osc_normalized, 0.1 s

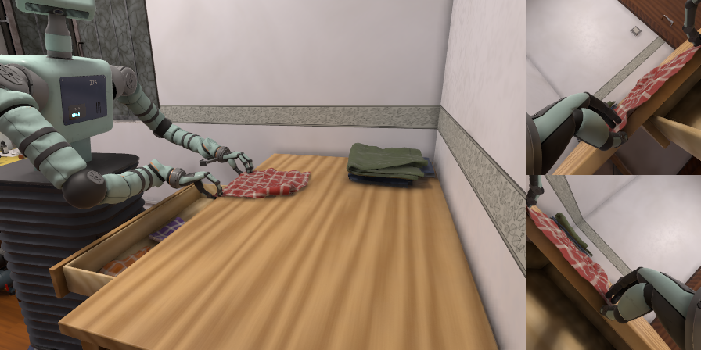R 480 34 783, 66 -2 -75, 75 -2 66, 13, tips 13 27 105, 18 52 106, 3 53 106. L 516 260 783, 60 -28 -75, -71 23 -66, 16, tips 13 -24 104, 18 -52 106, 3 -54 106. Base. Camera 843 -876 1160, -22 93 -31, 98 21 -4

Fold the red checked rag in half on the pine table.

[-0.004, 0.005, 0.010, 0.000, -0.024, 0.000, 0.85, 0.002, 0.023, -0.001, 0.000, -0.029, -0.001, 0.000, -0.023, 0.003, -0.005, -0.001, 0.007, -0.011, -0.014, 0.001, 0.80, 0.000, -0.016, -0.005, 0.000, 0.019, -0.005, 0.000, 0.010, -0.005, 0.000, 0.000, 0.000]
